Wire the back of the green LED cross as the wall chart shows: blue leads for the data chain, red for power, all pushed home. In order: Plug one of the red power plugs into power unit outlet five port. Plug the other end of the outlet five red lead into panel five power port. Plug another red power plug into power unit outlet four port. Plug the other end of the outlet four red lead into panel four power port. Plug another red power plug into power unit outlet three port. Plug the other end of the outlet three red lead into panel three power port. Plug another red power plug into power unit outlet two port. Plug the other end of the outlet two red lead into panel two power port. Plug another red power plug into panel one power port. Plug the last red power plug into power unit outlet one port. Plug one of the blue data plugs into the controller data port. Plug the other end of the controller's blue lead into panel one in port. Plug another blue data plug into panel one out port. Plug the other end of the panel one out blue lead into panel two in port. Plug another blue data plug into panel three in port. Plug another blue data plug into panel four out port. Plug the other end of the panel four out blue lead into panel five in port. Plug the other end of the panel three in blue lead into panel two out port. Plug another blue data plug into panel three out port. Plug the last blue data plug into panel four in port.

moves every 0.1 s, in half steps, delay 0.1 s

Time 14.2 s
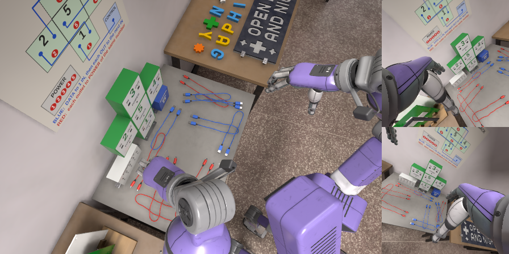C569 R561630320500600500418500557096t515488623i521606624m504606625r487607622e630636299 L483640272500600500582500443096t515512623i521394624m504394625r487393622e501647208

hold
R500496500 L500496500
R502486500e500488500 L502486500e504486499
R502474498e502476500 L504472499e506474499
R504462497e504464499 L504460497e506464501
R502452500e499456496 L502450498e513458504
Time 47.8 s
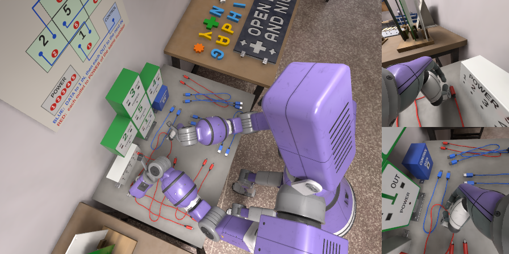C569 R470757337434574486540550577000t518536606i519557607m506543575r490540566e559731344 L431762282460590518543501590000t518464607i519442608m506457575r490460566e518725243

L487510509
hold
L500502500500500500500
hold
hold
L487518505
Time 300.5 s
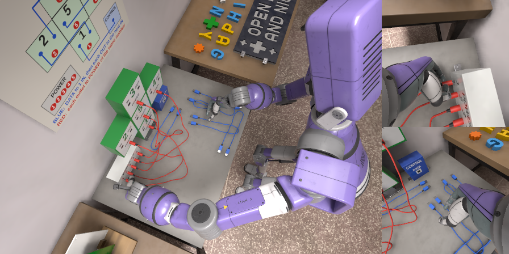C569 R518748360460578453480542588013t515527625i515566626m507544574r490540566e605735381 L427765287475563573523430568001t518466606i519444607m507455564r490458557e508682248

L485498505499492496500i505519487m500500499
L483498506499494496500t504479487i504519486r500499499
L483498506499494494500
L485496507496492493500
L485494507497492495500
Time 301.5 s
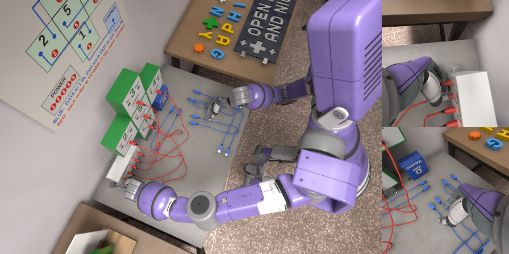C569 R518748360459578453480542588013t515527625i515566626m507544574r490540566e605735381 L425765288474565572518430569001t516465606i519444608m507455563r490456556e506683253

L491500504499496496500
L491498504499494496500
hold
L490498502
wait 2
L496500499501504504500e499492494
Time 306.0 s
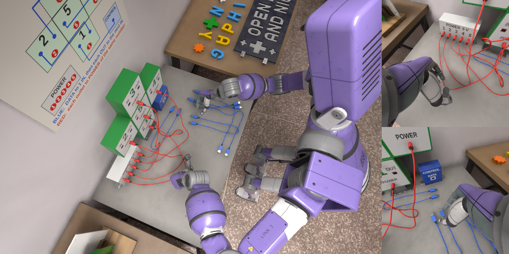C569 R507747368472585455450527582013t515527625i515566626m507544574r490540566e599730392 L491747296523586546586460531012t517473606i517434608m507457574r490459566e523665217

R475498519509480504500 L575486558490554520500e472498534
R475500517509480504500 L571486557492554520500
R473502516509480506500 L566488554494554520500
R464510513509476506500 L561496551496556519500
R453518511510472508500 L552502545498558519500e477504535
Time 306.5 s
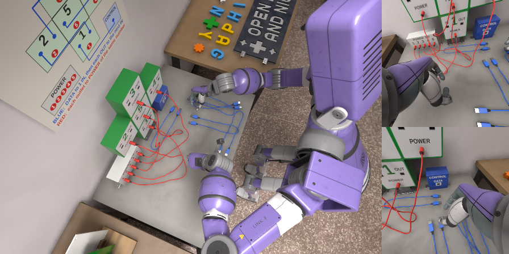C569 R500747373477587458435519574013t515527625i515566626m507544574r490540566e596726397 L510744310524594525597479488012t517473606i517434608m507457574r490459566e516665225

R444528507510470508500e472482512 L544508538499556516500e485510526
R438532506510468510500 L537512533501558516500e495522515
R434532507511468512500 L535514532501558516500e495518513
R438534504511468512500 L533514532503556516500e491512516
R447528502508474511500 L528510527505546513500e491504516
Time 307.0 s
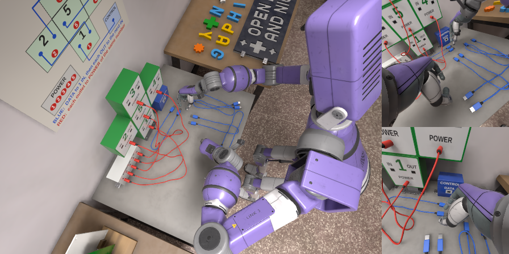C569 R486754375482590460416507554013t515527625i515566626m507544574r490540566e588721399 L521746320518598512580493440012t517473606i517434608m507457574r490459566e512669232

R462522502506480507500 L522510518504534509500e494504511
R478512500503488505500 L512504510503520504500e497500507
R492504500 L505502503502508500500e498496502
Le500498500
hold
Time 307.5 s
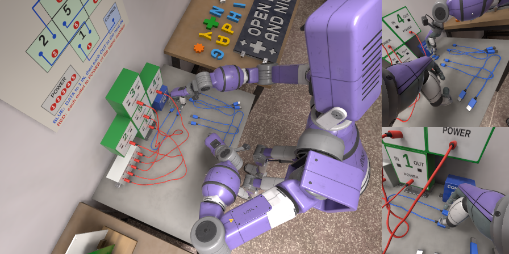C569 R477759376483591462409500541013t515527625i515566626m507544574r490540566e582718398 L526748324514598511561500421012t517473606i517434608m507457574r490459566e510669235

hold
Lt501500501i500499502
Lt501505508i498491511
Lt502520517i497476517
Lt501530516i498468513
Lt499530509i500475505
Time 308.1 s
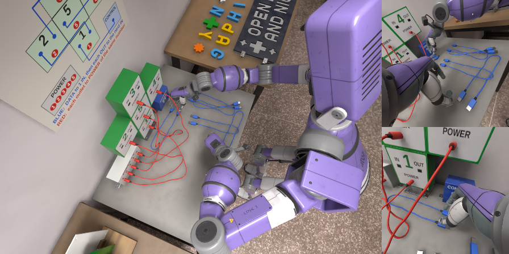C569 R477759376482591462409499541013t515527625i515566626m507544574r490540566e582719398 L526748324514598511561500421033t519485619i515416623m507457574r490459566e510669235

Lt497521501i501486500
Li501493499
Lt498504499
hold
R495506497 Lt499494501i499506501
R487518488502502498500 Lt499488501i499512501
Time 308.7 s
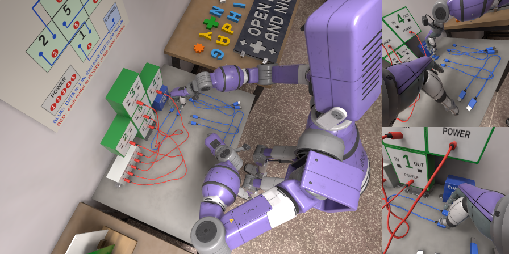C569 R477759376482591462409500541013t515527625i515566626m507544574r490540566e582719398 L526748324514598511561500421071t516512623i516395624m507457574r490459566e510669235

R482528483502504498500 Lt500486501i500516501
R484530481502506498500 L500500500i500513500
R490528490 Lt500495499i500513500
R495524497 Lt500497498i500513500
R500516508502498500500 Lt500492499i500513500
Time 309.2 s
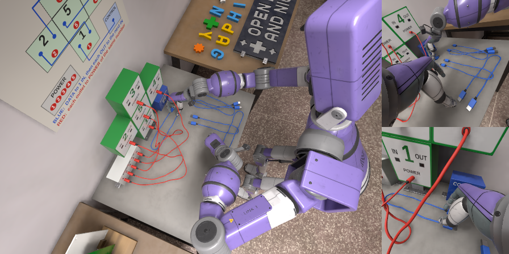C569 R474765373483591463410501544013t515527625i515566626m507544574r490540566e579719393 L526748324514598511561500421046t515496625i515415625m507457574r490459566e510669235

R505506515504498499500 Lt500489500i500512500
R509504527505498497500 Lt500488500i500510500
R511504533505496497500 Lt500489500i500504500
R512502538505496497500 Lt500490500i500504500
R511500536505496497500i500501500 Lt500490500
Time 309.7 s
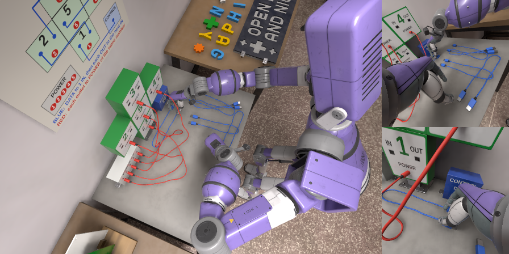C569 R475767377485593466409500542013t516527625i515566626m507544574r490540566e579719395 L526748324514598511561500421024t515483624i515432625m507457574r490459566e510669235

R511498534505496497500t499499500 Lt500494499i501510498m500500499r500500499
R511500534506496499500 Lt499500500i500501500m499500500r500501500
R509500533506496499500 Lt500499500i500501500
R508500531 Lt501487497i501510497m500500499r500500499
R506500521504498497500 Lt500499500i499498500m500500501r500500501
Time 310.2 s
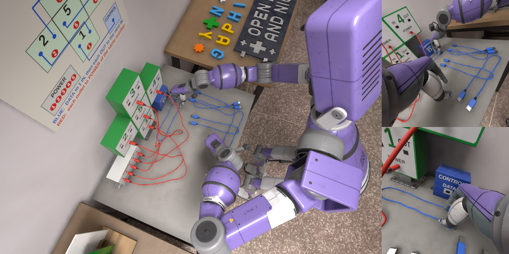C569 R478767387488595470408500538014t515527625i515567626m507544574r490540566e581717400 L526748324514598511561500421014t515475624i515436625m506457574r490460566e510669235

R504500511 Lt500501501r500500501
Rt499500499 Li499492502r500500501
R500500500
hold
hold
Rt500500501
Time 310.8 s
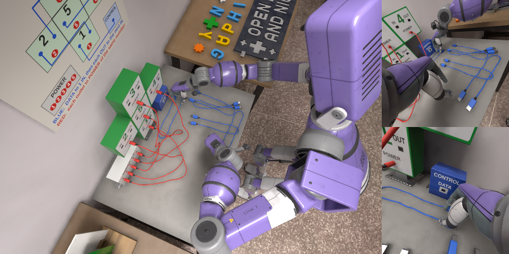C569 R479767390489595471407501538014t515527624i515567626m507544574r490540566e582716401 L526748324514598511561500421013t515473625i515434625m506457575r490460566e510669235

R500500498
hold
R500500498
hold
hold
R505500515502500500500
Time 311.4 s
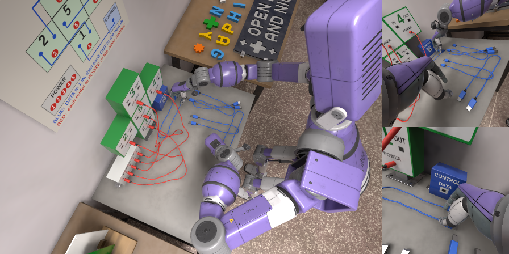C569 R479767389489595471407501538014t515527625i515567626m507544574r490540566e582716401 L526748324514598511561500421013t515473625i515434625m506457575r490460566e510669235

R511500533506500499500
R515500546507500496500
R517500545509500496500e511486524
R518500547509500496500
R517500545507500496500
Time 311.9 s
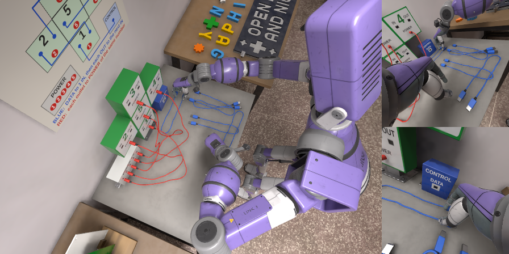C569 R482767397491597476407500538014t515527625i515567626m507544574r490540566e584714405 L526748324514598511561500421013t515473625i515434625m506457575r490460566e510669235

R518500547507500496500
R518500547507500496500
R518500547507500496500t500500499
R517498545507500496500
R516494540506500499500
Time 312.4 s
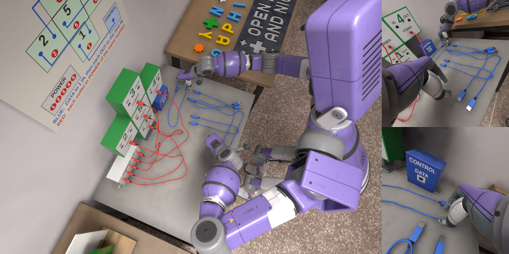C569 R486767410494598483407501538014t515527625i515567626m507544574r490540566e587712409 L526748324514598511561500421013t515473625i515434625m506457575r490460566e510669235

R514488530504502499500
R509476513502504500500t500500501
R503466493500506500500
R505464483496514501500
R512470479494524501500
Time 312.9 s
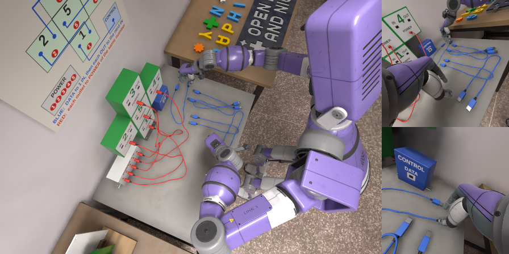C569 R489763416494599486408500540014t515527625i515567626m507544574r490540566e590710413 L526748324514598511561500421013t515473625i515434625m506457575r490460566e510669235

R518476480495534503500
R521478482495538503500
R522480479495538503500
R520482480495538505500
R521484482497534505500e508514490
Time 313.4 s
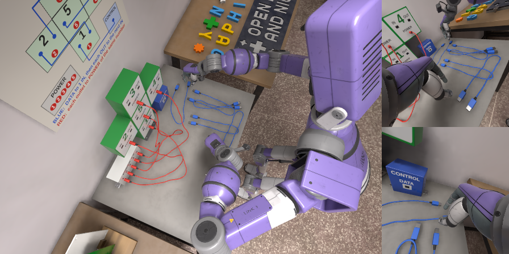C569 R494756410487598484424500565014t515527625i515567626m507544574r490540566e594714411 L526748324514598511561500421013t515473625i515434625m506457575r490460566e510669235

R518484486496530503500
R511490492498518500500
hold
hold
hold
